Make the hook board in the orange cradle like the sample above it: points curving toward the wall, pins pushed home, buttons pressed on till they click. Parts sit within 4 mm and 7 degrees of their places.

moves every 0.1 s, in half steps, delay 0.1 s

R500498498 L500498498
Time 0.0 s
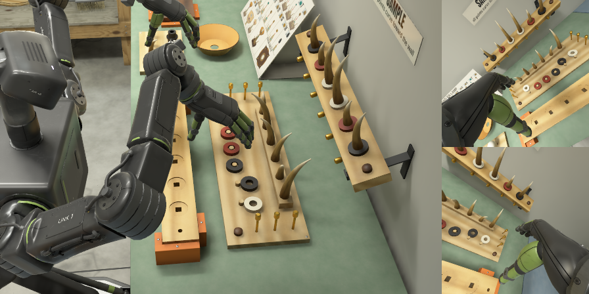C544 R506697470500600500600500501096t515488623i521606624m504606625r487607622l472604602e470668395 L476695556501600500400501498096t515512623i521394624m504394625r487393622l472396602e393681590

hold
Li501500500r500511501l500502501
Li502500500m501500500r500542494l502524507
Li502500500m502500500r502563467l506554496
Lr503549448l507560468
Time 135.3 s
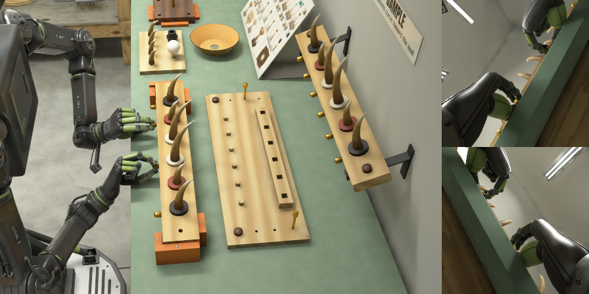C544 R464761508599494512488414550004t513537623i523557625m506556625r490543556l478541551e402763417 L459760549599496511498586550004t515462624i524445625m505442625r489457556l478458550e398739618

Rt503517494i498490496m500493497 L512498502
R508500498t504521492i498488495m500492496
hold
R508500500 Lt500487496i498506498
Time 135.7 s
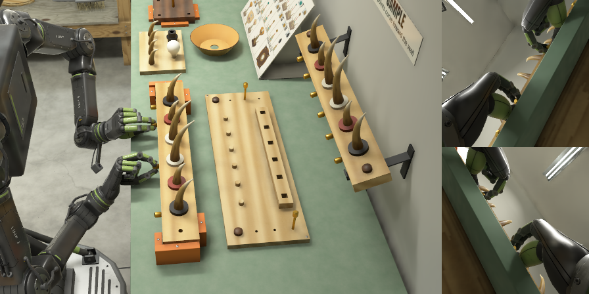C544 R464761508599494512488414550004t514537623i523557625m506556625r490543556l478541551e403763417 L459760549599496510498586550004t515462624i524445625m505442625r489457556l478458550e398739617

Rt504520492
Rt502510497i499494498m500495498 Lt500494498i499503499m500504499
R506500500t499500500i499500500m500499500 L508500502t501500500i501500500m500501500
Rt500498500i500502500m500502500 L506500500t500502500i501498500m500498500
R504500500t500496500i500504500m500505500 L504500500t500504500i500495500m500496500
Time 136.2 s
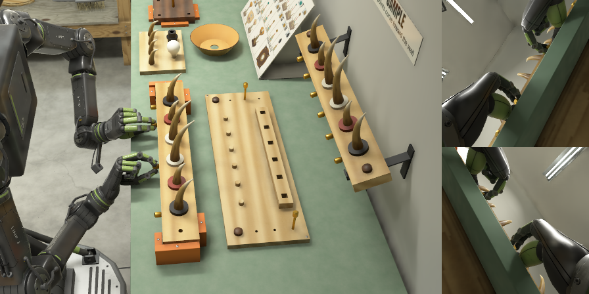C544 R464761508599494512488414550006t514536624i523558625m506557625r490543556l478541551e403763417 L460760549599496510498586550006t515464624i524445625m505441625r489457556l478458550e398739617

R496500498t501493500i500507500m500509500r500499502l500499501 L494500500t500508500i500490500m500492500r500501502l500501501
R480498497t501493500i500508500m500509500r500497503l501497503 L480498499t501508500i500490500m501492500r501504504l501502505e498498502
R458496487i500505500m500505500r500498506l500498505 L456494499t501505500i500494500m501496500r500501505l500501504e488496508
R437494472t501497501m500501501r500499504 L430490506m501500500r500501503l501502504e470494517
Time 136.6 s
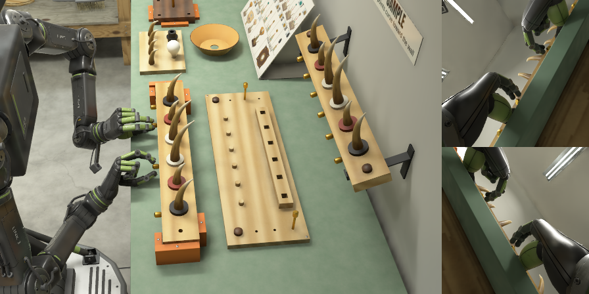C544 R462761507599494512489414550022t514529624i523566625m506566625r490541559l479539553e402763417 L457760549599496511498586550023t515472624i524434625m506433625r490459559l478460554e398739618

R437488448l500500502 L421480528500500500500r500499504l500501504e457478533
R456480419500500502500r500500502l501500502 L434464560500500502500l501501504e449446553
R477474401 L464452585498500504500r500499503l500500502
R491470392t500501500r500500502 L494446596498500504500r500500502l500500502
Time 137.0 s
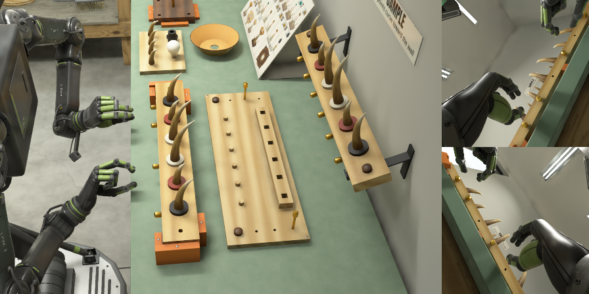C544 R450758494599496512490414551025t515527625i523567625m506566626r490540563l479539557e395757405 L442755558599498511496586550024t515473624i524434625m507434625r490459563l479461558e390733625

R505468390502500502500r500500502l500500502 L528448591498500504500
R517466392r500500502 L560454578498500504500r500501501
R535464399500500504500r500500502 L586460566498500508500r500501501
R558464410l500500501 L599466553496500516500
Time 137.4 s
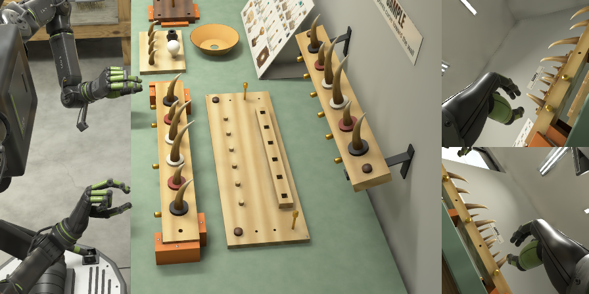C544 R452751470599497513491414550024t515527625i523567625m506566626r490540565l479539559e394739387 L451745577599502510493587549024t515473624i524434625m507434625r490459565l478461560e379714635

R578464430500502504500 L607472543493498528500
R595466452500502508500 L611478535489498540500
R603470469500502514500 L609482525487496550500
R606476483501502524500 L598488517485496556500
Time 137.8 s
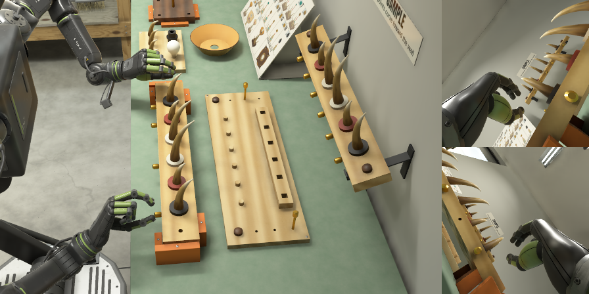C544 R470743456599503513496414551024t515528625i523567625m506566626r490540566l478539560e398723378 L474740586596526511472585544024t515473624i524434625m507434625r490460566l478461560e377705637

R598480491503502530500 L586490508485496554500e526476501
R586484498503502534500e526480499 L572492502487496548500
R578490504501502538500 L564494498489496544500
R572492506501502538500 L560496500491496542500
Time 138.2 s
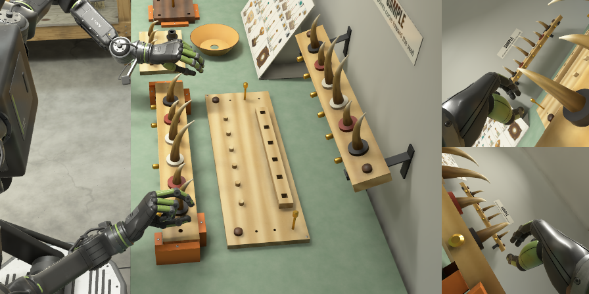C544 R491740454596525511516414549024t515528625i523567625m506566626r490540566l478539560e403718377 L492740589578561510439572534024t515473624i524434625m507434625r490460566l478461560e382700637

R566492508501502538500 L560494498491496540500
R564494510501502540500 L560496498491496540500
R562496514501502540500e544490513 L558496501491494540500e575438476
R556496515501502536500 L552496501493494536500
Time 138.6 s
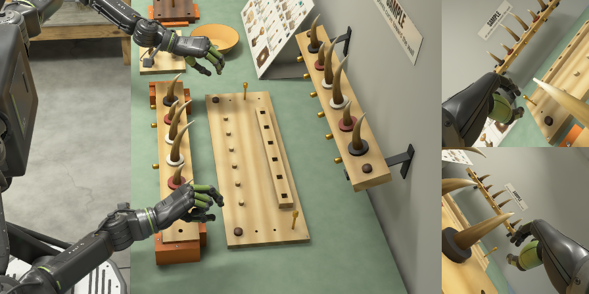C544 R505740455585551510541422547024t515528625i523567625m506566626r490540566l478539560e409717379 L505740589555583507419552527024t515473624i524434625m507434625r490460566l478461560e395695635

R550494511499502534500 L546496503495494532500
R546496511499502532500 L542498501495496532500
R548494511499502530500 L542496503495494530500
R550496513499504532500 L544496505495492530500e565454446
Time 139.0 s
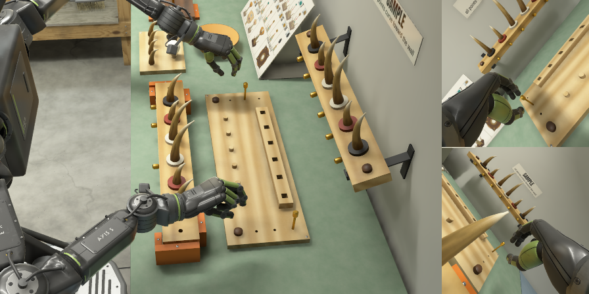C544 R517740457570571508561435546024t515528625i523567625m506566626r490540566l478539560e419713382 L515740590533594505408531522024t515473624i524434625m507434625r490460566l478461560e410680627

R552496511499504532500 L546502505497494530500e563488450
R552496511499504532500 L546506503497494530500e561518454
R554496511501506534500 L544508501495494530500e561534452
R564496512499508540500 L530514499495498522500
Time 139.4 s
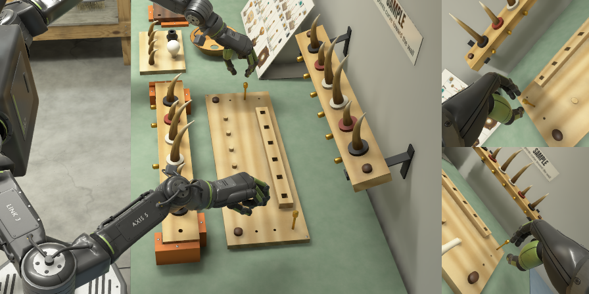C544 R528741459551586506576452544024t515528625i523567625m506566626r490540566l478539560e432706388 L524741591510599503402509516024t515473624i524434625m507434625r490460566l478461560e423676616

R578496512497508546500 L516520498498500514500
R574496514497506546500 L508518502500498508500
R560500514497506538500 L504508500
R550506513497506532500
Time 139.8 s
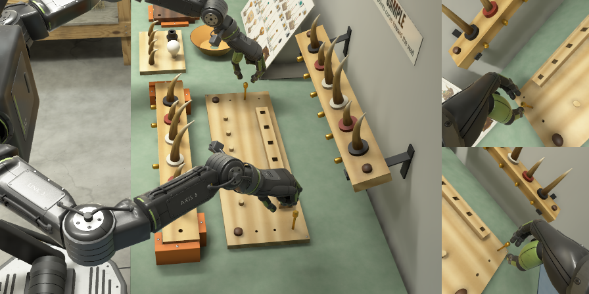C544 R544741461521598502589480540024t515528625i523567625m506566626r490540566l478539560e448697404 L528745590499600502401499515024t515473624i524434625m507434625r490460566l478461560e431681609

R546508509497506528500
R536514505497504520500
R522522503498502512500
R508518500498502506500
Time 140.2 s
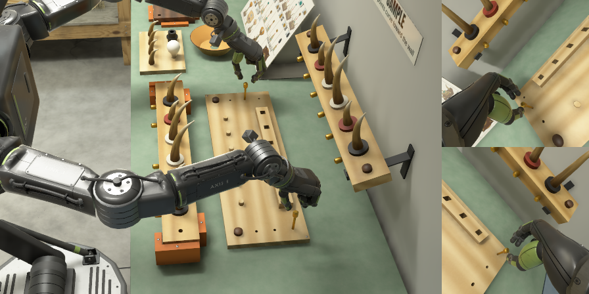C544 R552744463502600500593499538024t515528625i523567625m506566626r490540566l478539560e458696424 L528745590500600502401500515024t515473624i524434625m507434625r490460566l478461560e431681609

R500508498
hold
hold
hold
